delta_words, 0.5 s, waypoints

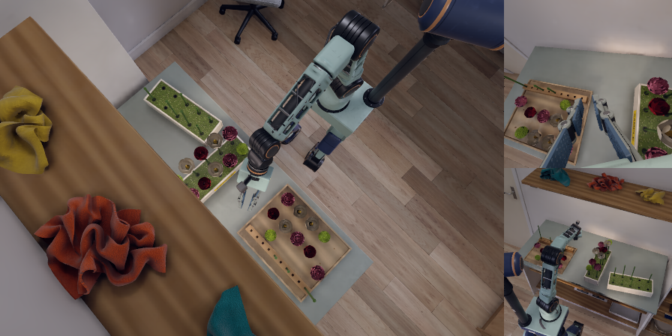R -20 958 49, -19 82 -54, -94 0 34, 22. Base. Camera 1260, 0 98 18, 100 0 0

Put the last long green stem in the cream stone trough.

R right 127 down 38 near 143 ccw 12 B500500500
